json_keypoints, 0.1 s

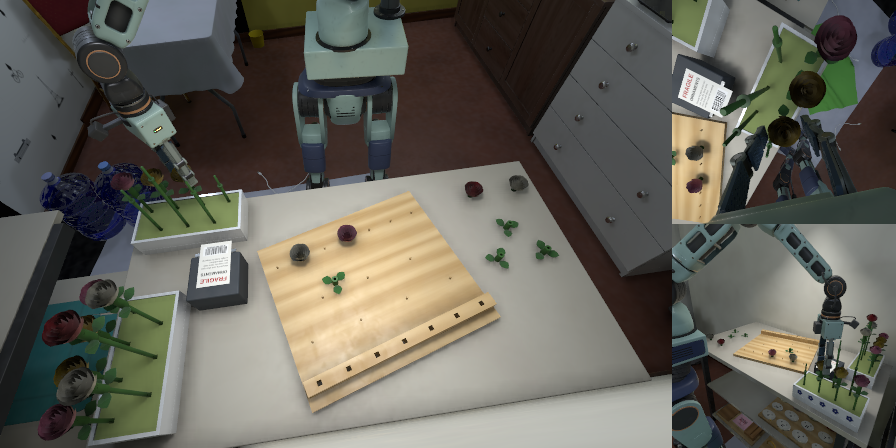R 395 -404 977, 1 -1 -100, -65 -76 0, 60. Base. Camera 904 -18 1524, -53 -3 -85, 2 100 -5
{"arm": {"points": [394.0, -403.3, 1097.2, 421.1, -374.0, 977.2, 369.0, -434.2, 977.2]}, "base": [0.0, 0.0, 0.000]}

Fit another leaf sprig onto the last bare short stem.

{"arm": {"points": [394.1, -403.4, 1098.8, 421.1, -373.9, 978.9, 368.8, -434.4, 978.8]}, "base": [-0.2, -0.1, 0.000]}
